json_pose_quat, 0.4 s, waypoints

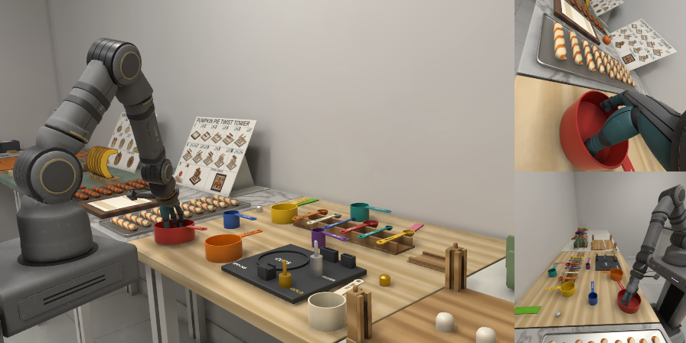R 468 121 30, 0 1 -100, 88 47 1, 79, tips 12 -2 105, 18 89 104, 4 90 105. Base. Camera -470 -929 444, 77 61 -19, 61 -79 -6
{"arm": {"position": [0.468, 0.121, 0.030], "rotation": [0.000, -0.514, -0.858, -0.004], "gripper": 0.079, "thumb": [0.012, -0.002, 0.105], "index": [0.018, 0.089, 0.104], "middle": [0.004, 0.090, 0.105]}, "base": [0.000, 0.000, 0.000]}

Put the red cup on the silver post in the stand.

{"arm": {"position": [0.468, 0.121, 0.040], "rotation": [0.000, -0.511, -0.859, 0.001], "gripper": 0.081, "thumb": [0.015, -0.036, 0.087], "index": [0.018, 0.091, 0.104], "middle": [0.002, 0.120, 0.090]}}
